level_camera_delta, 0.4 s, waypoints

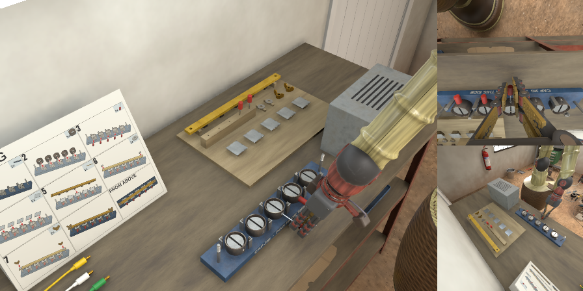R 200 846 646, -23 95 21, -68 0 -73, 12. Base. Camera 1740, 0 67 74, 100 0 0

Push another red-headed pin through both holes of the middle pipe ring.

R493500507500500500495 B500500500
